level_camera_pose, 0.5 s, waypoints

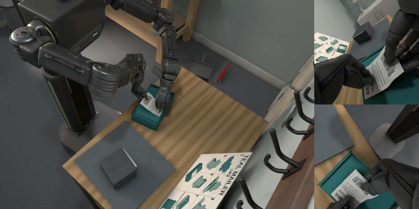R 9 953 676, 67 61 -42, -61 78 15, 0, tips 12 34 104, 16 43 105, 4 42 104, -10 38 102, -24 72 93. L 72 965 650, -2 100 -2, 28 2 96, 0, tips 12 -36 104, 18 -44 106, 3 -42 105, -10 -42 102, -23 -44 92. Base. Camera 1868, 6 83 56, 100 -7 0
R502738419567561458439578515000t500500500i500500500m500500500r500500500l500500500 L518741412498600498528502596000t500500500i500500500m500500500r500500500l500500500 B500500500

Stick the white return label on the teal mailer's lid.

R502738419567560458439578515000t500512495i500492497m500494497r500501500l500504499 L518743412498600498528502596000t501493497i499505498m500501500l500499500
